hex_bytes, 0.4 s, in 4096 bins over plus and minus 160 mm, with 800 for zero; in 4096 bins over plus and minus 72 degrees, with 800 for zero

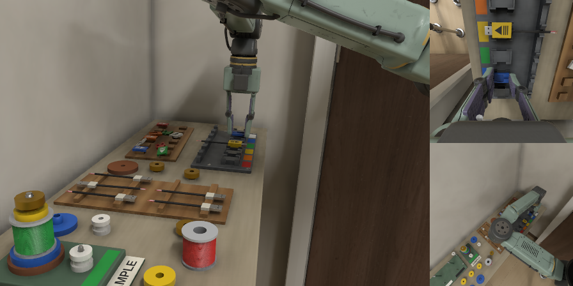R 70 235 871, 0 100 0, -99 0 15, 29. Base. Camera 276, 1 30 95, 100 -4 0

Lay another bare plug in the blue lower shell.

8008007F4800800800A16800800800
